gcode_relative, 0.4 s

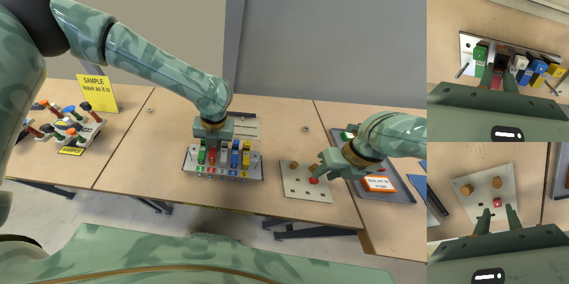R 370 -310 73, 0 0 -100, -1 -100 0, 34. L 418 42 92, 0 0 -100, -1 -100 0, 21. Base. Camera 157 9 496, 57 7 -82, 13 -99 0

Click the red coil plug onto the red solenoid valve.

T1 G91 G1 X-0.1 Y-0.2 Z-4.1
T2 G91 G1 X0.4 Y-0.3 Z-3.9 A0.0 B0.0 C0.0 S0.3
